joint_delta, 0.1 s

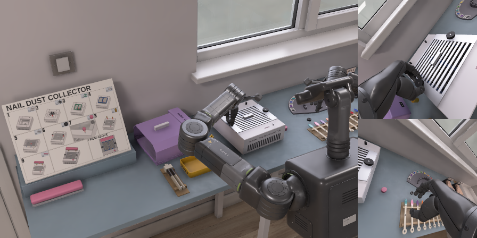R joints 116 68 -82 118 67 -93 71, 519 -330 150, 0 0 -100, 91 -41 0, 38, tips 15 20 124, 23 74 125, 6 74 126, -10 40 66, -21 39 60. L joints 114 23 -94 85 74 -63 45, 641 19 102, 0 0 -100, -92 39 0, 17, tips 18 -30 124, 23 -63 125, 5 -61 125, -10 -40 62, -21 -39 56. Torso joints 128. Base. Camera -550 809 1099, 75 -34 -57, -43 -90 -2

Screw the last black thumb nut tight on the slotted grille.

R501501500501500500500501t500500500i500501500m500500500r500500500l500500500 L453517561440651542129485t499471488i498517494m500513494r500500497l500500498 B500500500
